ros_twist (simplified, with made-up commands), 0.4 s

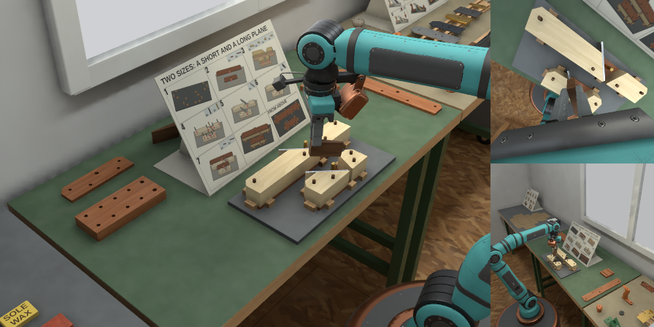R 411 -113 999, -1 0 -100, 29 -96 0, 16. Base. Camera 340 978 1730, 17 -79 -60, -98 -20 -1

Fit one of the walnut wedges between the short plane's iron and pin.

twist: {linear: {x: -0.004, y: -0.004, z: -0.031}, angular: {x: 0.01, y: 0.00, z: -0.04}}
gripper: {position: 0.000}
cmd_vel: {linear: {x: 0.000, y: 0.000}, angular: {z: 0.000}}
